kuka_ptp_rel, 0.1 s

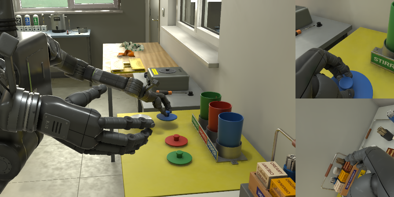R joints 1 54 56 115 -94 78 -90, 383 -468 461, 64 76 -8, 70 -63 -34, 96, tips 15 -12 123, 21 106 124, 4 106 125, -13 107 122, -28 104 102. L joints 17 62 -34 102 9 -63 117, 501 456 71, 50 -11 -86, -41 -90 -12, 15, tips 15 -31 124, 25 -62 126, 5 -60 125, -10 -41 57, -22 -41 52. Torso joints 342. Base. Camera 433 -979 662, -2 94 -34, 100 1 0

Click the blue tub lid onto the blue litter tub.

L: PTP_REL {A1 0.64, A2 -0.34, A3 -0.01, A4 0.45, A5 0.22, A6 -0.97, A7 -0.47}
L: GRIP(0.0)
L: SET_ring({ring_x -0.9, ring_y -1.5, ring_z -1.1})
